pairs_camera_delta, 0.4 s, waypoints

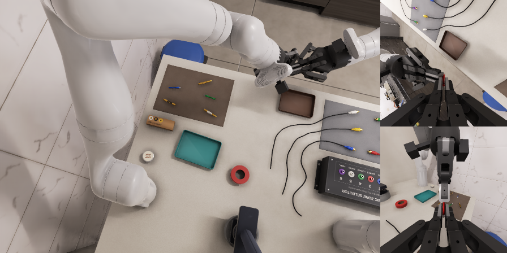R 318 -174 810, -95 29 7, -27 -93 24, 5. L 269 -169 784, 58 6 81, -77 36 52, 4. Camera 903, 0 -30 -95

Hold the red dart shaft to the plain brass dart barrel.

R: position x=-1 y=+0 z=+0 grip=+16 | L: position x=+1 y=+1 z=+0 rotation rx=+0.1 ry=+0.0 rz=+0.1 grip=-4
